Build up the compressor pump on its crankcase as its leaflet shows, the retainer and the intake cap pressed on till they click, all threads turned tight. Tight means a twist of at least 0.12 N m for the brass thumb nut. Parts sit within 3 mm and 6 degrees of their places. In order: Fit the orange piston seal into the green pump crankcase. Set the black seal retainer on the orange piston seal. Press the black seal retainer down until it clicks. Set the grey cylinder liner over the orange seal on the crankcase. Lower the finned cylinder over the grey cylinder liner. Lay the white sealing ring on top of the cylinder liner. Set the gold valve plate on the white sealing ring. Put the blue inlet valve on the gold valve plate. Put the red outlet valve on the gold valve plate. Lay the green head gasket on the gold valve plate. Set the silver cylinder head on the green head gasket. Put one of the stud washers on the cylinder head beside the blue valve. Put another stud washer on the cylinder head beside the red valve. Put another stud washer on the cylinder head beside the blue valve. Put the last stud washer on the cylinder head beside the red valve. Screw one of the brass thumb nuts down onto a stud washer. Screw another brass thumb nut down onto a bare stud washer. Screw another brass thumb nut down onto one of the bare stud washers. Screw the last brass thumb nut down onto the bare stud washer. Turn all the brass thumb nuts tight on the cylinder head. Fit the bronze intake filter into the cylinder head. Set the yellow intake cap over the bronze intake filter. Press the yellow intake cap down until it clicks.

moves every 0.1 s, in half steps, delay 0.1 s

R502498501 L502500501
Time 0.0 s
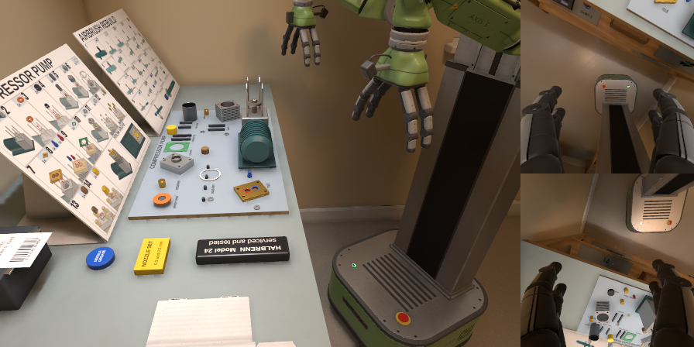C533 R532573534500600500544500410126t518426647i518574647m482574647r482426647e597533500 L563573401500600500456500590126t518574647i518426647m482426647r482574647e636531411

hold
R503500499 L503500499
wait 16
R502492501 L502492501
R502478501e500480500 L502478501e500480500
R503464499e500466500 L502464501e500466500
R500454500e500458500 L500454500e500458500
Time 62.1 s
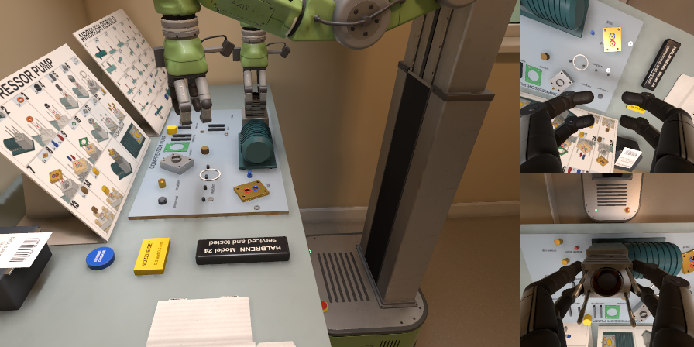C533 R496582468501600501507501400067t519458646i518541645m482541645r482458645e559534511 L467569401500600501532501405042t518529631i518471630m482471631r482529631e542525412

R502430501m500501500 L505544535499562502500
R498420504i500501500 L505556545499578502500
R495420513t500499500m500501500 L506562552499588502500
R475430544 L506566554500592500500
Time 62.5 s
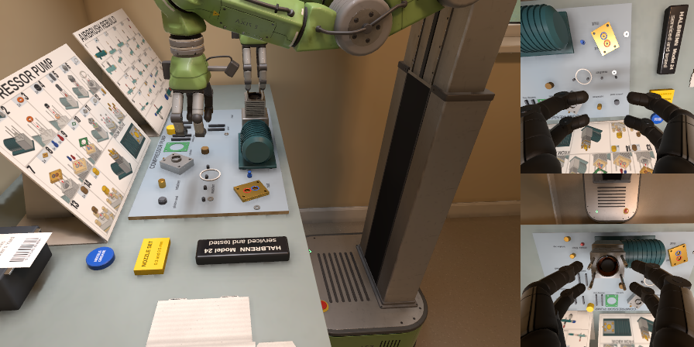C533 R496567470500600501507501400068t519458646i518542645m482542645r482458645e557526510 L468580410500600500480500402048t518532630i518468630m482468631r482532631e544529414

R454446574 L506566552500592500500
R441466595500500500500 L506564552499592502500
R436484603 L505564552499590502500
R434494607 L505568545500578500500
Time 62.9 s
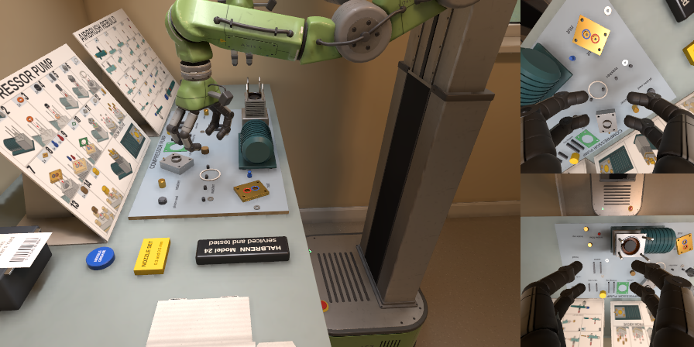C533 R484559487501600500507500400069t519457646i518542645m482542645r482457645e553520511 L469594421500600500424500435048t518532630i518468630m482468631r482532631e546532417

R434500607 L505570535502562501500
R435510605 L503554519501536503500
R436520603501500503500 L501536507
R440530597 L500516500
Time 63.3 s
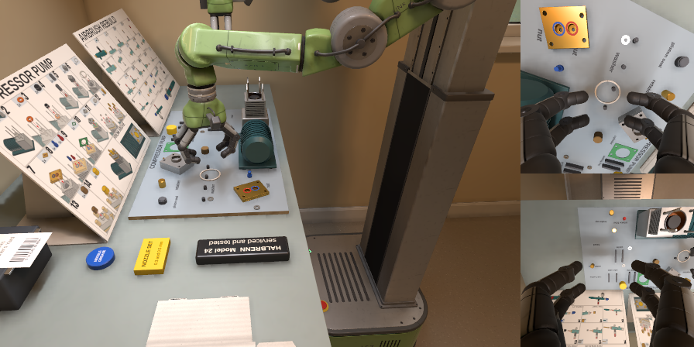C533 R470561509501600500507500400069t519457646i518542645m482542645r482457645e544519513 L469606426500600500408500461048t518532631i518468630m482468631r482532631e546535418

R448534584
R462530560
R476520538 L502498501500500500500
R491510516
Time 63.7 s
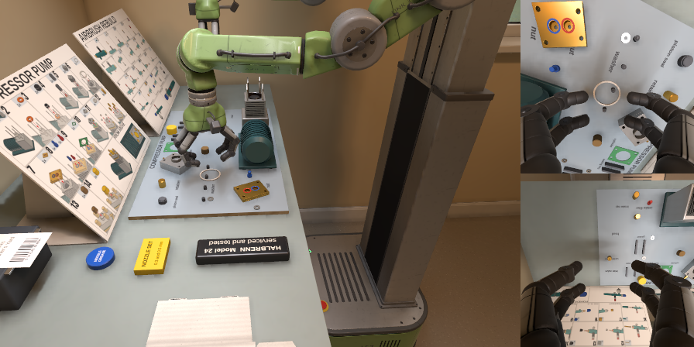C533 R461567523501600500507500400069t519457646i518542645m482542645r482457645e536521517 L469606426499600500408499461048t518532631i518468630m482468631r482532631e546535418

R498502504
hold
L503498499
L503498499
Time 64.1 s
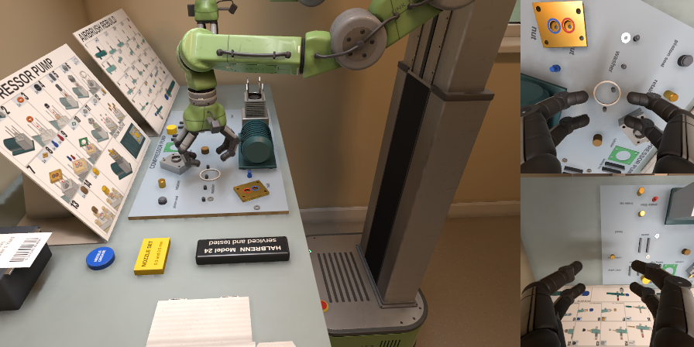C533 R461567523500600500507500400069t519457646i518542645m482542645r482457645e536522517 L469606426499600500408499461048t518532631i518468630m482468631r482532631e546535418

hold
Le496488500
L502506501
L503516499
L503530499
